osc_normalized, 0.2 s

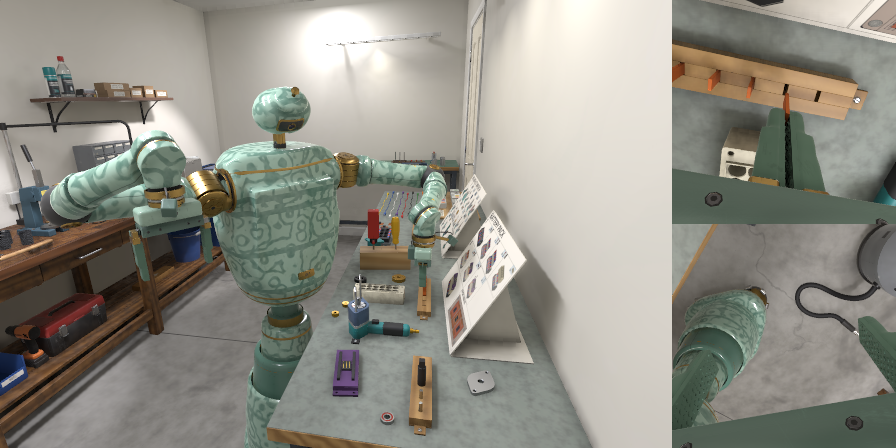R 328 -413 325, 0 0 -100, 0 -100 0, 110. L 380 268 79, 1 -1 -100, 61 -79 2, 2. Base. Camera 1080 -610 613, -75 59 -29, 63 78 -4

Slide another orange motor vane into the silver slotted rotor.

[0.000, 0.000, 0.000, 0.000, 0.000, 0.000, -1.00, 0.000, 0.006, 0.092, -0.001, 0.001, -0.222, 1.00, 0.000, 0.000, 0.000]
